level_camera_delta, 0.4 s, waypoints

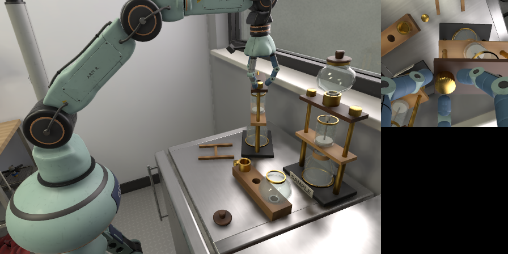R 200 286 789, 1 100 0, 65 0 76, 36, tips 0 -26 146, 22 13 146, -23 13 147. Base. Camera 589, -5 48 88, 99 11 0

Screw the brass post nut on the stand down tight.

R500502500499397501492t500505500i497498500m504498500 B500500500
